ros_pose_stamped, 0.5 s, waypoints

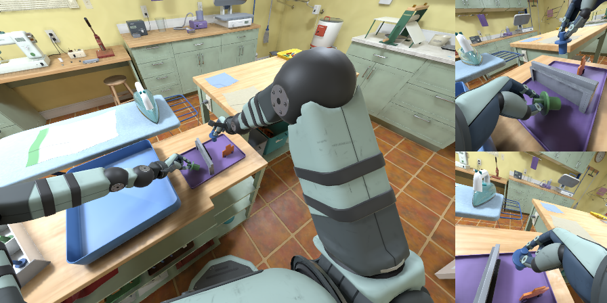R 617 -84 964, 19 49 -85, 96 -26 7, 1, tips 14 31 104, 19 53 108, 5 36 63, -8 33 56. L 541 57 870, 2 -64 -77, -100 4 -6, 1, tips 16 -31 104, 19 -53 108, 5 -37 63, -8 -34 55. Base. Head -14 49. Camera 131 -18 1406, 63 -16 -76, -24 -97 0
right_pose: {position: {x: 0.6172, y: -0.0835, z: 0.9643}, orientation: {x: -0.758, y: -0.593, z: -0.233, w: 0.138}}
right_gripper: {position: 0.0012}
right_thumb: {thumb_x: 0.0141, thumb_y: 0.0309, thumb_z: 0.1038}
right_index: {index_x: 0.0188, index_y: 0.0530, index_z: 0.1075}
right_middle: {middle_x: 0.0049, middle_y: 0.0365, middle_z: 0.0625}
right_ring: {ring_x: -0.0083, ring_y: 0.0334, ring_z: 0.0555}
left_pose: {position: {x: 0.5414, y: 0.0574, z: 0.8703}, orientation: {x: 0.643, y: -0.686, z: 0.255, w: 0.226}}
left_gripper: {position: 0.0011}
left_thumb: {thumb_x: 0.0156, thumb_y: -0.0312, thumb_z: 0.1042}
left_index: {index_x: 0.0192, index_y: -0.0533, index_z: 0.1078}
left_middle: {middle_x: 0.0050, middle_y: -0.0366, middle_z: 0.0626}
left_ring: {ring_x: -0.0084, ring_y: -0.0342, ring_z: 0.0555}
base: {forward: 0.0000, left: 0.0000, turn_left: 0.000}
head: {pan: -0.244, tilt: 0.856}

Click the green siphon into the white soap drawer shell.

right_pose: {position: {x: 0.6047, y: -0.0708, z: 0.9760}, orientation: {x: -0.743, y: -0.611, z: -0.232, w: 0.145}}
right_gripper: {position: 0.0000}
right_thumb: {thumb_x: 0.0172, thumb_y: 0.0453, thumb_z: 0.0984}
right_index: {index_x: 0.0175, index_y: 0.0393, index_z: 0.1030}
right_middle: {middle_x: 0.0049, middle_y: 0.0365, middle_z: 0.0622}
right_ring: {ring_x: -0.0083, ring_y: 0.0333, ring_z: 0.0555}
left_pose: {position: {x: 0.5504, y: 0.0658, z: 0.9241}, orientation: {x: 0.581, y: -0.761, z: 0.234, w: 0.166}}
left_gripper: {position: 0.0001}
left_thumb: {thumb_x: 0.0175, thumb_y: -0.0433, thumb_z: 0.0997}
left_index: {index_x: 0.0177, index_y: -0.0408, index_z: 0.1044}
left_middle: {middle_x: 0.0049, middle_y: -0.0366, middle_z: 0.0622}
left_ring: {ring_x: -0.0084, ring_y: -0.0340, ring_z: 0.0553}
base: {forward: -0.0001, left: 0.0001, turn_left: 0.000}
head: {pan: -0.242, tilt: 0.855}
